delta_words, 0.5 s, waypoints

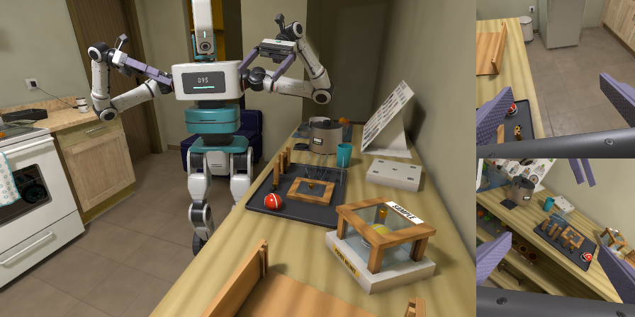R -290 74 992, 91 39 -15, -2 -33 -95, 128. L 62 70 892, -57 49 -66, -80 -16 57, 128. Base. Camera 446, -2 39 92, 100 6 0

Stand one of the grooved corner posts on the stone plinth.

R right 0 L left 74 down 93 near 9 tipaway 27 ccw 18 tipright 3 B500500500
